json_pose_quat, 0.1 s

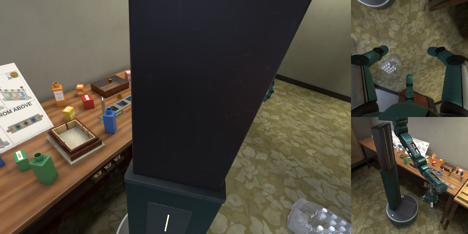R 458 -320 181, 6 -2 -100, 98 -19 7, 95, tips 0 -60 153, 46 27 153, -46 26 153. Base. Camera -410 5 634, 79 6 -61, 16 -98 12
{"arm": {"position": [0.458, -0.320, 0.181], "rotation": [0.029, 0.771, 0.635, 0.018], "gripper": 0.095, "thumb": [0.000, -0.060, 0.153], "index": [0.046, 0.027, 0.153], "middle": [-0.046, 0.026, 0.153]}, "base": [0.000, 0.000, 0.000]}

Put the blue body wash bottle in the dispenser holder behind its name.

{"arm": {"position": [0.470, -0.265, 0.146], "rotation": [0.031, 0.831, 0.555, 0.020], "gripper": 0.076, "thumb": [0.000, -0.052, 0.153], "index": [0.036, 0.021, 0.153], "middle": [-0.036, 0.021, 0.153]}}
